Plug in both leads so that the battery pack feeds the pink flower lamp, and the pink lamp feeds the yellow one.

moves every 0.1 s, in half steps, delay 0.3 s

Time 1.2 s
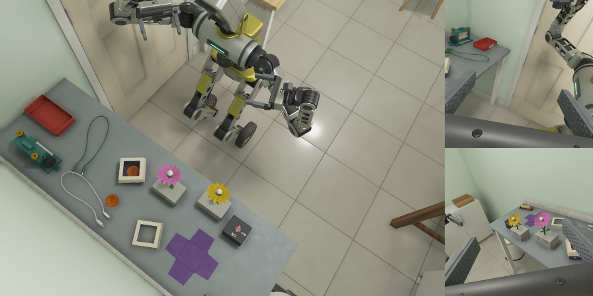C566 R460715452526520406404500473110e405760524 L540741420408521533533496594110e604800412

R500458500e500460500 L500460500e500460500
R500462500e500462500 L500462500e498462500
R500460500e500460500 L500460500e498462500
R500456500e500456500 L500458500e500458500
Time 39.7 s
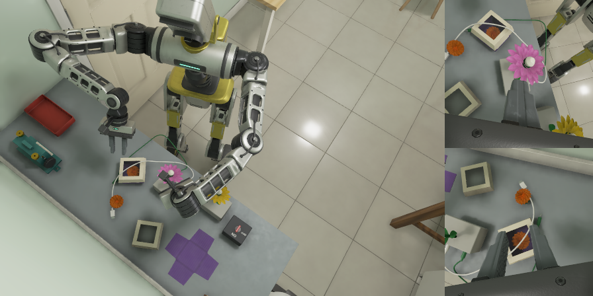C566 R422771365491584447401496512030e367710432 L474761333471581551587500550000e533730357

R500498500 B436497550
L500500500 B439497548
B445498543
B454498536
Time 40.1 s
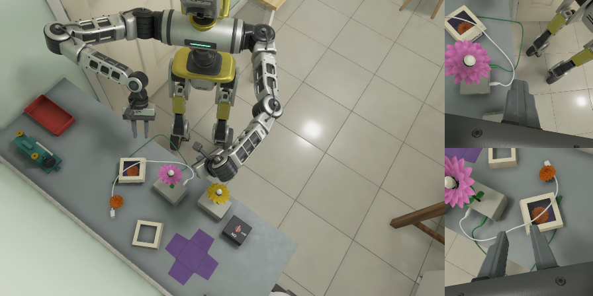C566 R441771383498584446400496497030e377710440 L497760358464581546579500562000e552730389

R498502498 B465499528
L498502496 B476499519
L498502496 B489500509
R498502498 L498502496 B500500506
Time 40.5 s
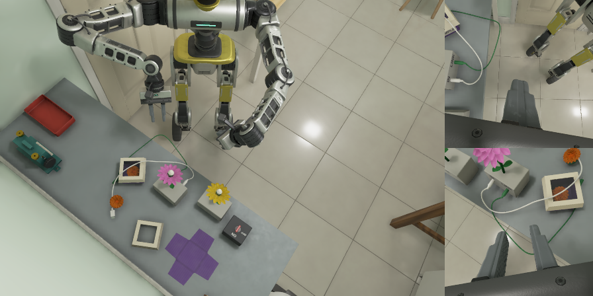C566 R455771399505584446401496485030e385710449 L513760382459581541571500571000e565730421

L498502496 B509500511
B514500521
L502500500 B519501531
R504500500 B524501540
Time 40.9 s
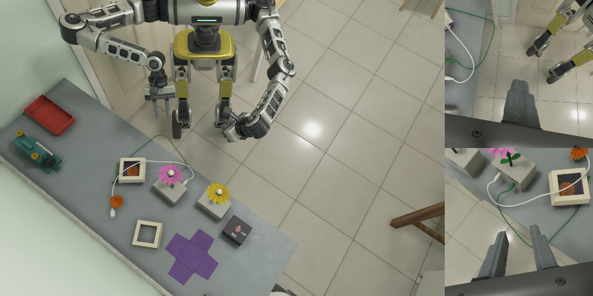C566 R458771402507584446402496482030e387710451 L517760386458582539568500573000e568730430

B530502548
L502502498 B534502556
B538502563
B542502569
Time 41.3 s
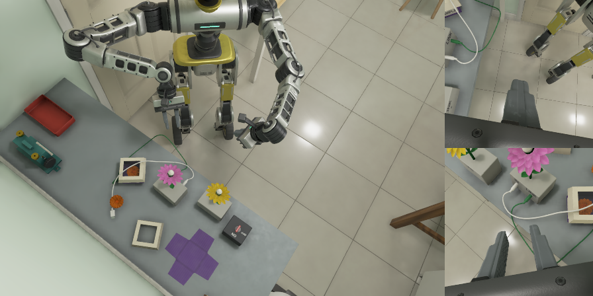C566 R471771389512584447404496472030e393710434 L530760380454582535561500579000e575730428

L502500500 B546503573
B548504577
B550504580
L502500502 B550504582
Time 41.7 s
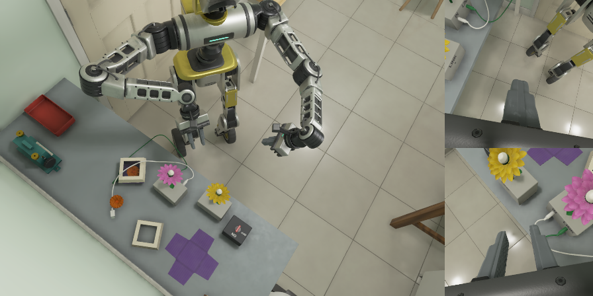C566 R497771370522584450411496455030e411710400 L557760372448582526544500590000e592730428

R502500500 B551504583
B550504582
B549504580
B547503576
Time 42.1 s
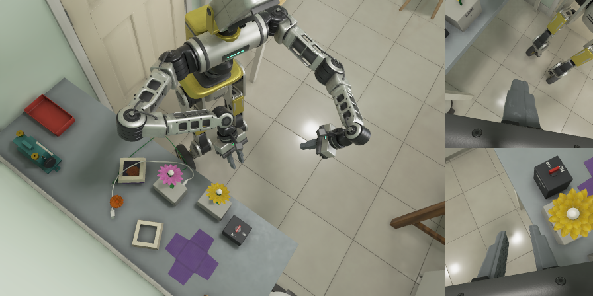C566 R535771352533584457424496435030e444710362 L593760369443581512522500598000e613730431

B545503572
B541502567
B537502561
B533502554
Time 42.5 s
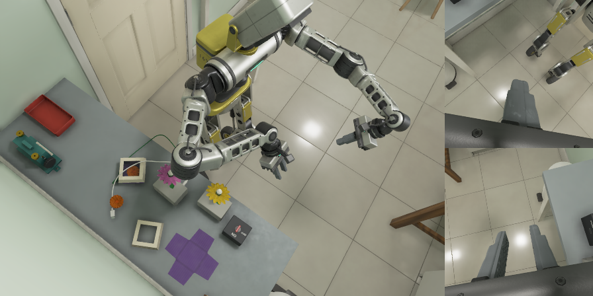C566 R575771345542584466442496419030e485710333 L628761375442581499498500600000e632730440

R496498500 B529502546
L498500498 B523501537
B517500528
B511500519
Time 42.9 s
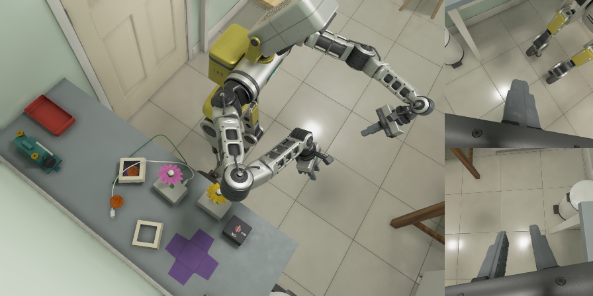C566 R606771346547584474457496410030e521710317 L652761384443581489481500598000e646730450

B506500509
R498500498 L498500498 B502500500
B501500492
B503500485
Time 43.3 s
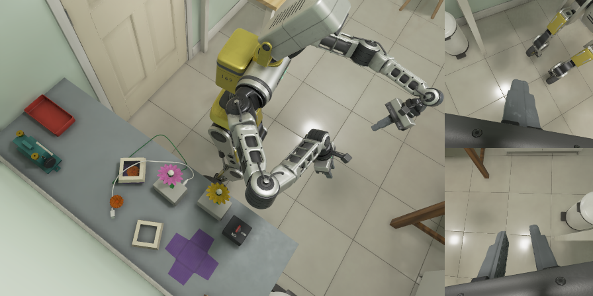C566 R618771348549584478464496407030e539710312 L662761389444581484473500596000e651730455

B505500478
B507500471
B508499464
R498500500 B509499457
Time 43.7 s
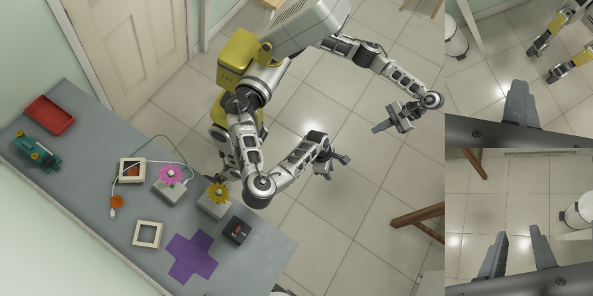C566 R616771345549584476461496408030e537710312 L661761385444581486476500597000e652730453

B510499451
L500500498 B512500445
R500500498 B513500440
R500500498 L498500498 B514499435
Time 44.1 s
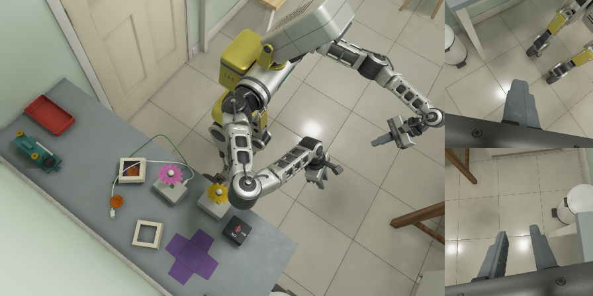C566 R608771335546584471451496413030e526710311 L657761370442581493487500599000e656730440

B514499430
B515499426
B516499423
R500500500 B517499421
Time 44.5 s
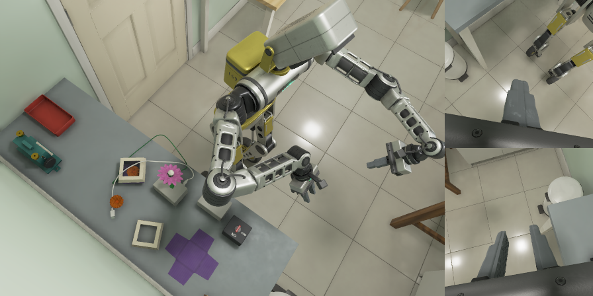C566 R592771322540584463436496423030e509710313 L647761347442581503506500600000e659730417

B518499418
B518498416
B518498415
R498500500 B518498415
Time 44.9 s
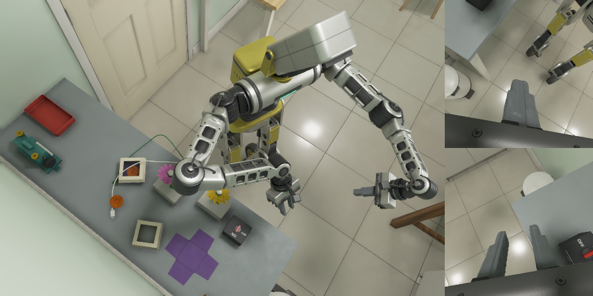C566 R570771310530584455420496440030e487710321 L629761322444581517529500596000e656730388

B518499415
B517499416
B517499417
B517499419
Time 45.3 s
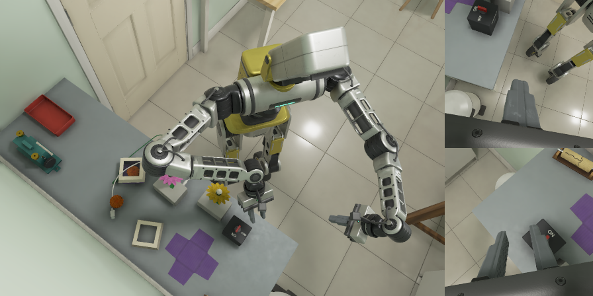C566 R543771303518584449407496462030e465710335 L603761300450581530552500585000e646730356

B517499421
B516499425
B515499429
B514499433
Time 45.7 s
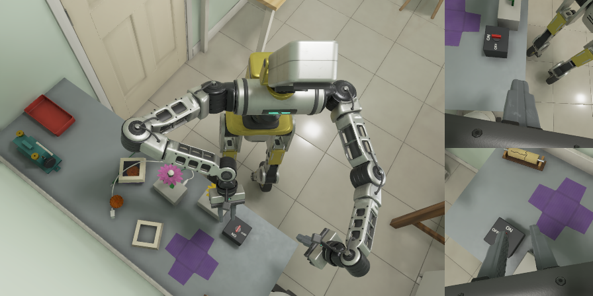C566 R516771303505584446401496486030e448710353 L574761285459581542571500570000e629730329

R502500500 B513499438
B512499443
B511499449
B510500455
